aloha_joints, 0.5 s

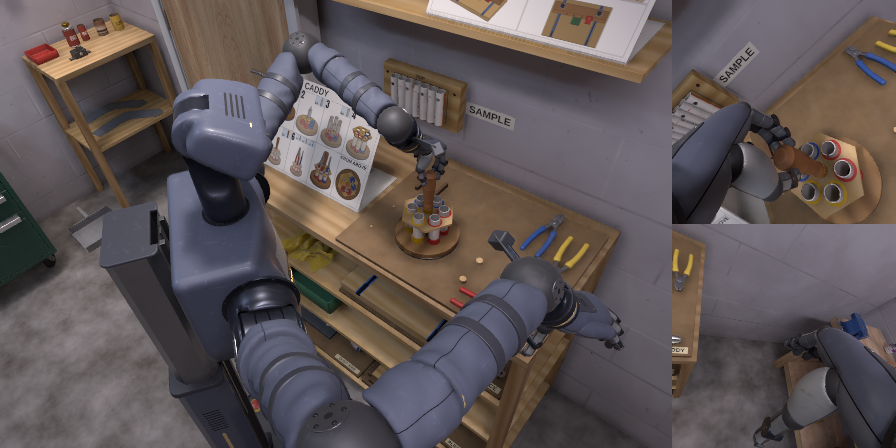R joints -11 126 18 114 100 -49 42, 504 -328 306, 0 0 -100, 100 0 0, 96, tips 15 -12 123, 21 106 124, 4 106 125, -13 107 122, -28 104 102. L joints 120 45 -114 121 71 -84 102, 511 198 220, 0 0 -100, -90 -44 0, 24, tips 15 -27 124, 24 -65 126, 6 -65 125, -10 -40 59, -21 -40 54. Torso joints 714. Base. Camera 113 -656 1004, 13 70 -70, 96 -27 -9
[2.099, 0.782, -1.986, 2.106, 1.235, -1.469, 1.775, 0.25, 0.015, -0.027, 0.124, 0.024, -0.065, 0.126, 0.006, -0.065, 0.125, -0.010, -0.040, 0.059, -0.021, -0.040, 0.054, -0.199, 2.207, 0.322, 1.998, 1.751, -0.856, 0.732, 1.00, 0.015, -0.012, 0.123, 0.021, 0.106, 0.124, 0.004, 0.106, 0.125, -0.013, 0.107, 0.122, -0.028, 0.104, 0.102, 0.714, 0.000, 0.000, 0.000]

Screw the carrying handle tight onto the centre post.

[2.045, 1.060, -1.941, 2.063, 1.464, -0.940, 0.568, 0.09, 0.016, -0.040, 0.121, 0.023, -0.057, 0.124, 0.006, -0.060, 0.123, -0.010, -0.042, 0.057, -0.021, -0.042, 0.051, -0.200, 2.207, 0.321, 1.999, 1.749, -0.854, 0.733, 1.00, 0.015, -0.012, 0.123, 0.021, 0.106, 0.124, 0.004, 0.106, 0.125, -0.013, 0.107, 0.122, -0.028, 0.104, 0.102, 0.714, 0.000, 0.000, 0.000]
